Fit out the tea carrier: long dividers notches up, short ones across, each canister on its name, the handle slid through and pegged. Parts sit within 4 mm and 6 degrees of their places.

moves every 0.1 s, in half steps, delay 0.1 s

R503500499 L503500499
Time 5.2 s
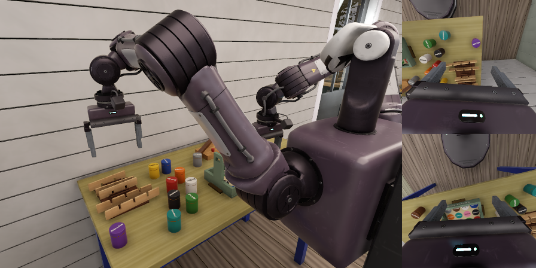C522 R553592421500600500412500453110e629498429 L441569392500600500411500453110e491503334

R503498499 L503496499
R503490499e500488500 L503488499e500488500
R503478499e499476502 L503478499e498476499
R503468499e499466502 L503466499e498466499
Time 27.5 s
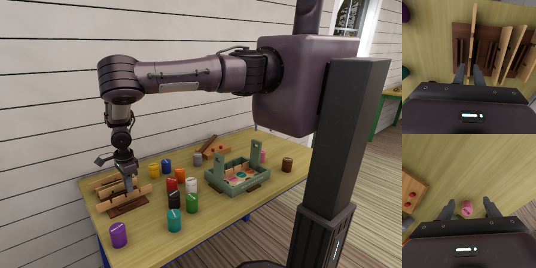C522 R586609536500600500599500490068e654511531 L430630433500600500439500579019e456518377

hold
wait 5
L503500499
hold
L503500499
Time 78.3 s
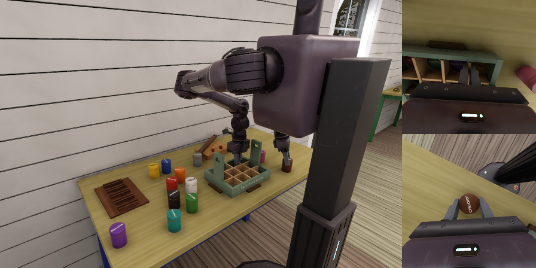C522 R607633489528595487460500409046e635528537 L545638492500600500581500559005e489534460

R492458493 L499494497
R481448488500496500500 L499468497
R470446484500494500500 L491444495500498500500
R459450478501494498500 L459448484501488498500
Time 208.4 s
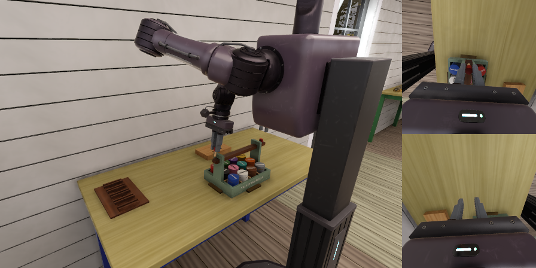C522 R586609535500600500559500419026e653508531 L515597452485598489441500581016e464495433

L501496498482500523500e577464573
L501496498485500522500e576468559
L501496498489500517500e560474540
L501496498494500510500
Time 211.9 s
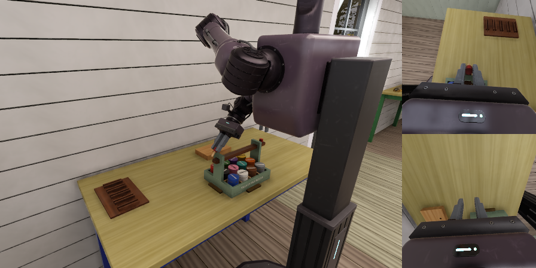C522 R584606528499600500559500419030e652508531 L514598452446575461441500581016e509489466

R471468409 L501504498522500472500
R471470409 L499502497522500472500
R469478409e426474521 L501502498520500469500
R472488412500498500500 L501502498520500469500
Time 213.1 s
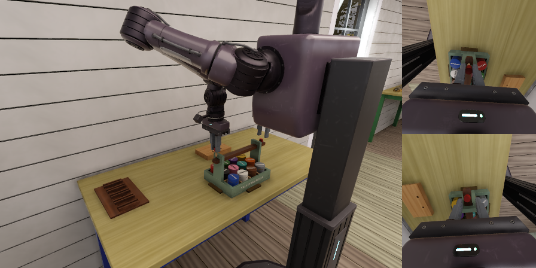C522 R574600495499600500559500420030e626503538 L515598452505600503441500581016e460490417

L496500499503498497500e481560465
Le495520490
hold
hold
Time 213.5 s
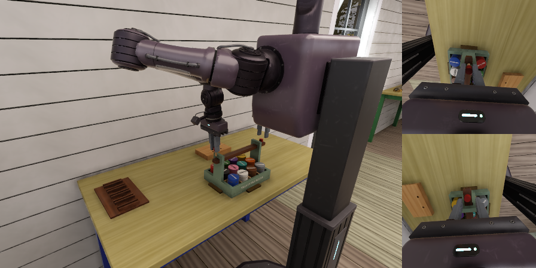C522 R574600495499600500559500420030e626503538 L514598452507600505441500580016e454503408

hold
hold
hold
R499514504 L501504498496502505500
R496526505501502498500 L501506498495502509500
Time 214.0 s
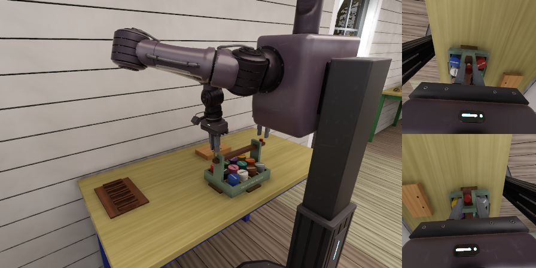C522 R574600495499600500559500420030e625503538 L514598452507600505441500581016e454503408

R498532506 L503506499494500510500
R500532500 L501504498495500509500
R501520498 L501502496496500505500
L501500496
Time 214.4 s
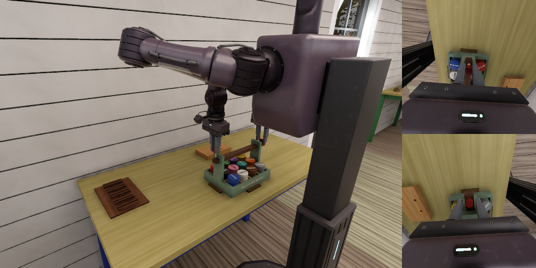C522 R573607496501600500559500419030e623507539 L514599452500600500441500581016e456502417

R501500498
R501500498500500500470
hold
hold
hold
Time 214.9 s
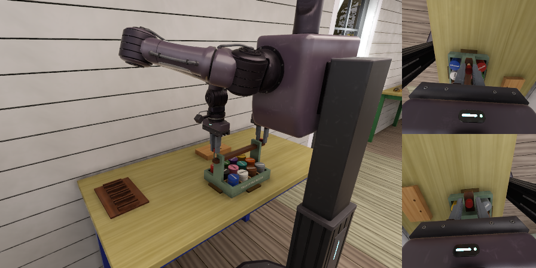C522 R573607496501600500559500419030e623507539 L514599452500600500441500581016e457502418

hold
hold
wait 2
R498500495
R493500491
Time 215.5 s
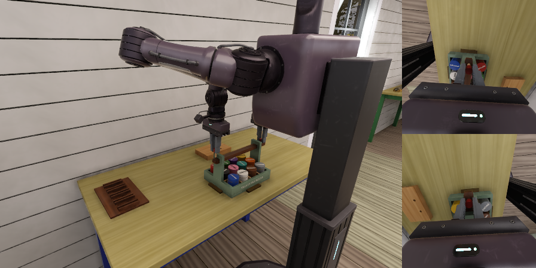C522 R573607496501600500559500419016e623507539 L514599452500600500441500581016e457502418

R491500490
R491500490
R493500491
R493502491
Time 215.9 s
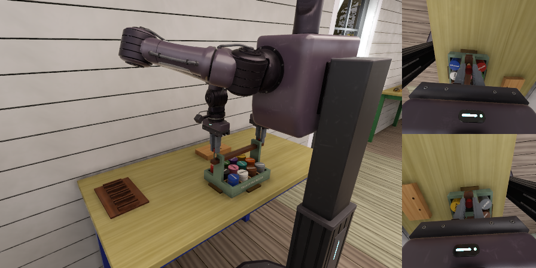C522 R571607494501600500559500419016e619507539 L514599452500600500441500581016e457502418

R496504494499498502500
R499508497e496500499
R501512498
R501514498500500500500
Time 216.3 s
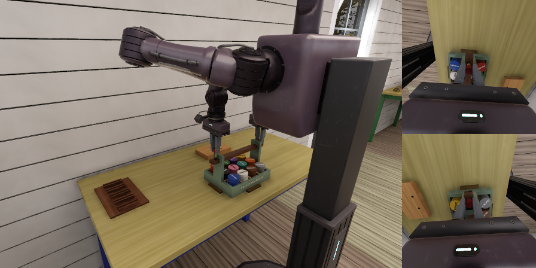C522 R570607493500600500559500419016e617507539 L515599452500600500441500581016e457502418

R501516498
R501514498
R501508498
R501502498
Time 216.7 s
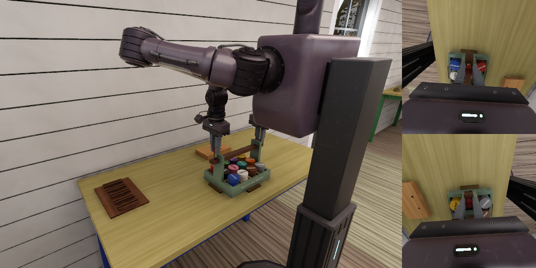C522 R570607493500600500559500419016e617507539 L515599452500600500441500581016e457502418

R501500498
hold
hold
hold
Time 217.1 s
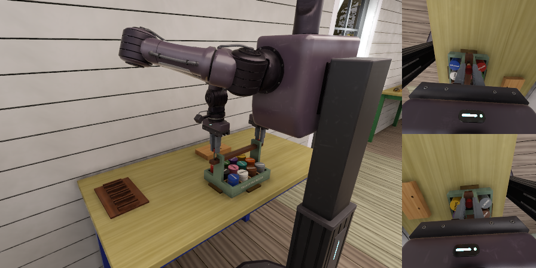C522 R570607493500600500559500419016e617507539 L514599452500600500441500581016e457502417

R501500498500500500512
hold
hold
hold
hold
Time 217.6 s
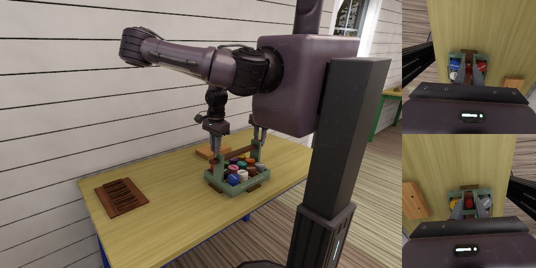C522 R570607493500600500559500419028e617507539 L514599452500600500441500581016e457502417

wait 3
L501506498
L500512496
L500512496
L501512498
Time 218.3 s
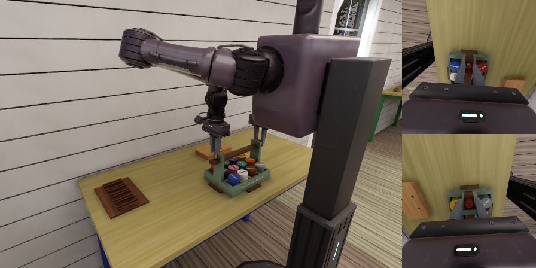C522 R570607493500600500559500419028e617507539 L514600452500600500441500581016e456503418

L503512499
L503510499
hold
hold
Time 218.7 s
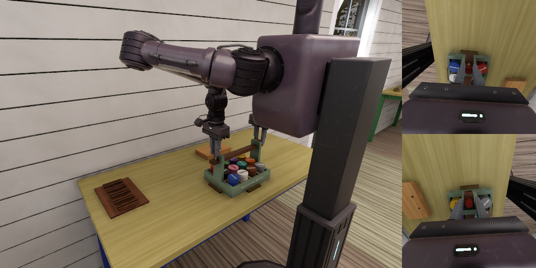C522 R570607493500600500559500419028e617507539 L514602452500600500441500581016e456504418

L503512499
L503520499
L503528499
L503534499
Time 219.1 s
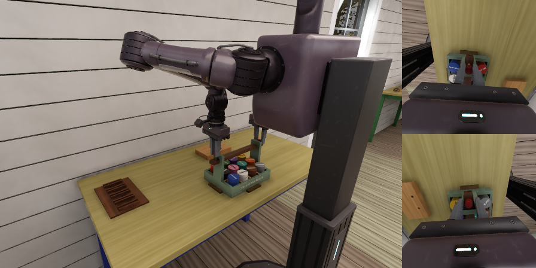C522 R570607493500600500559500419028e617507539 L514603452499600500441500581016e456504419

L503538499
L503540499
L503532499
hold
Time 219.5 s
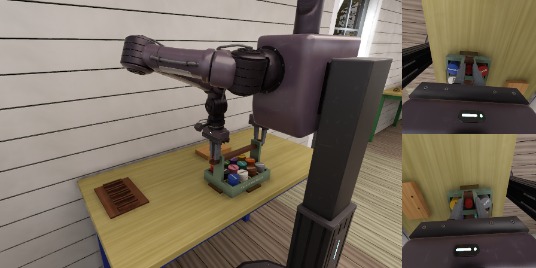C522 R570607493500600500559500419028e617507539 L514607452500600500441500581016e456507420

hold
L503508499
L503498497
L501496498
hold
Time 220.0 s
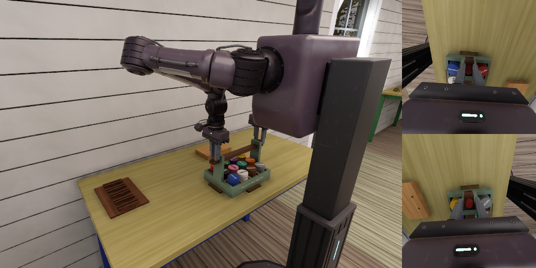C522 R570607493500600500559500419028e617507539 L514607452500600500441500581016e456507420

L503498497
hold
hold
hold
hold
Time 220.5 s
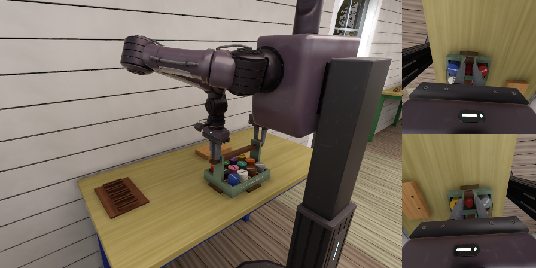C522 R570607493500600500559500419028e617507539 L514606452500600500441500581016e456507420

hold
L503500499
hold
hold
L503498499
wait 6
L503500499
L503504499500500500512
hold
L501504496
hold
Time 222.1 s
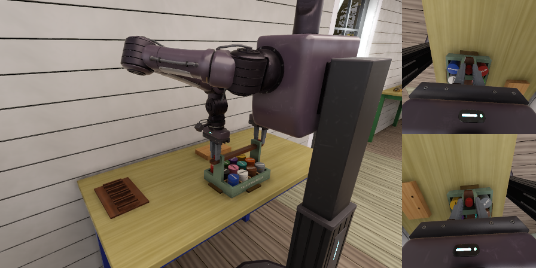C522 R570607493500600500559500419028e617507539 L515607452500600500441500581016e456507420

hold
hold
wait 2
R503478499 L501478498e501480496
R502456501 L497456501e499466485
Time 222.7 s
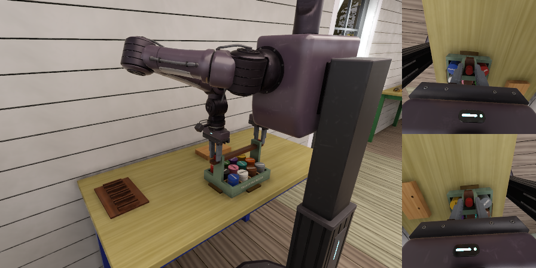C522 R570607493501600500559500419028e617507539 L515607452500600500441500581028e456508420

R501452520 L480452507e496468466
R502458544 L459458512
R502464567 L436464521
R503470582500500500532 L421470527500500500532
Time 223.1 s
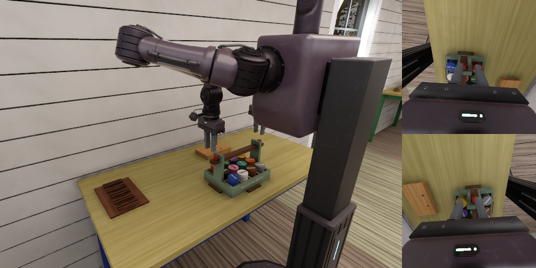C522 R570596500500600500559500419028e624501538 L508596454500600500441500581028e456501413

R502472589 L416472528
R502472584e540478485 L419474527e497490458
R502478567e522468487 L435478520e504480474
R501484548e512478492 L454484514e505476487
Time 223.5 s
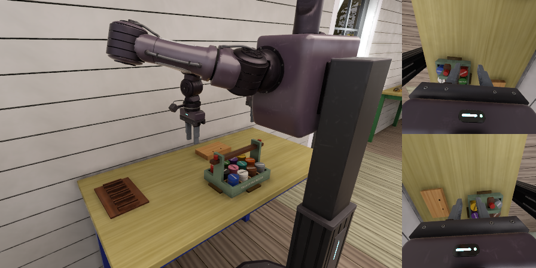C522 R570590519500600500559500419040e636498535 L490590460500600500441500581048e455499401

R503492525 L476492508e503486497
R503498508 Le500494500
hold
hold
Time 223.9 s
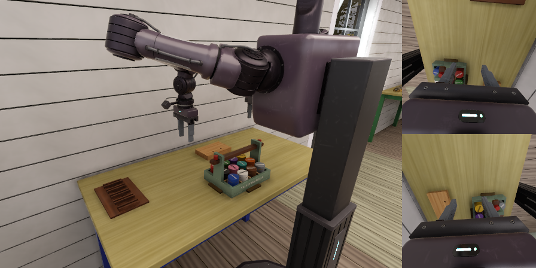C522 R570589524500600500559500419060e638495534 L485589461500600500441500581060e455496399

hold
hold
R501500498
hold
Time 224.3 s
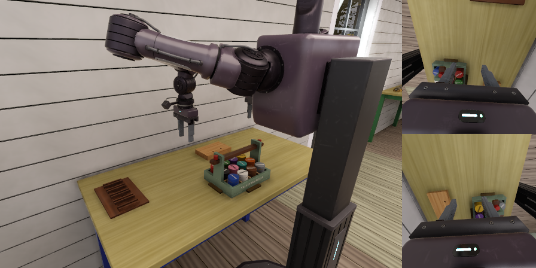C522 R570589524500600500559500419060e638495534 L485589461500600500441500581060e455496399

hold
hold
hold
hold
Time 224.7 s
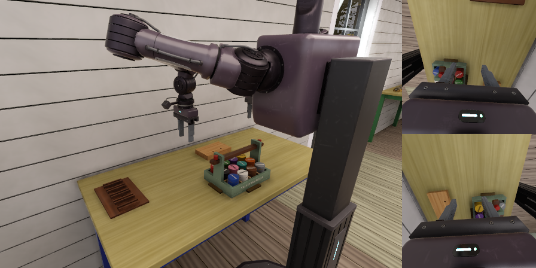C522 R570589524500600500559500419060e638495534 L485589461500600500441500581060e455496399

done
